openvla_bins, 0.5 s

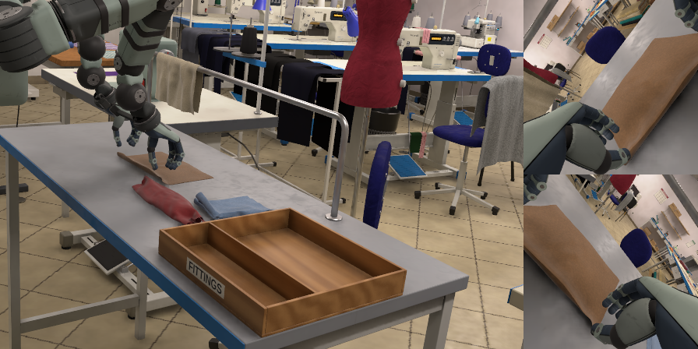R -241 -24 1636, -10 95 29, 79 -11 60, 25, tips 12 21 104, 18 58 105, 3 58 105, -11 59 102. L -360 -86 1789, -11 95 29, -82 8 -57, 24, tips 12 -21 104, 18 -58 105, 3 -58 105, -11 -58 102. Base. Camera 1354, 9 -95 -30

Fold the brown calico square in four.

135 118 145 133 82 114 89 128 127 128 128 130 128 128 129 128 128 129 128 133 126 124 123 164 138 85 128 129 128 128 127 128 128 127 128 128 127 128 128 128 128
